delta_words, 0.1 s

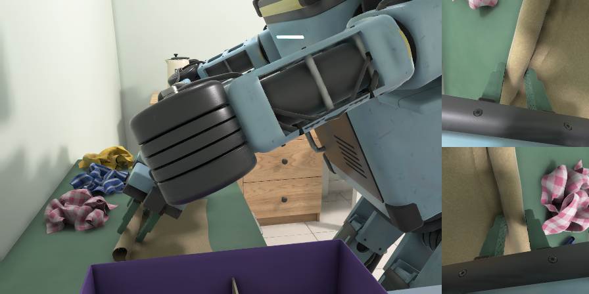R -189 348 759, -53 84 -13, -83 -55 -11, 28. L -180 348 646, -56 83 0, 82 56 11, 29. Base. Camera 1153, -1 28 96, 100 4 0

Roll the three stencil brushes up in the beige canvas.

R right 2 down 2 away 1 tipnear 1 tipleft 8 open 1 L right 2 tipnear 1 tipleft 8 open 1 B500500500
